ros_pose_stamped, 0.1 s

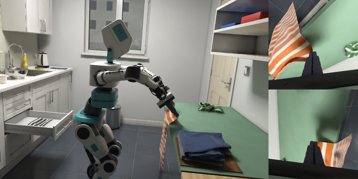R 608 -180 877, 67 7 -74, -75 2 -67, 2. L 608 135 878, 62 -25 -74, 54 82 17, 2. Base. Camera 365 -1690 1353, -5 98 -20, 100 7 7
right_pose: {position: {x: 0.6078, y: -0.1799, z: 0.8767}, orientation: {x: -0.661, y: 0.659, z: -0.226, w: 0.278}}
right_gripper: {position: 0.0019}
left_pose: {position: {x: 0.6081, y: 0.1350, z: 0.8777}, orientation: {x: 0.298, y: 0.884, z: -0.022, w: 0.359}}
left_gripper: {position: 0.0019}
base: {forward: 0.0000, left: 0.0000, turn_left: 0.000}

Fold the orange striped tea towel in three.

right_pose: {position: {x: 0.6076, y: -0.1802, z: 0.8770}, orientation: {x: -0.661, y: 0.659, z: -0.227, w: 0.279}}
right_gripper: {position: 0.0002}
left_pose: {position: {x: 0.6080, y: 0.1352, z: 0.8779}, orientation: {x: 0.298, y: 0.884, z: -0.022, w: 0.359}}
left_gripper: {position: 0.0000}
base: {forward: 0.0010, left: 0.0000, turn_left: 0.000}
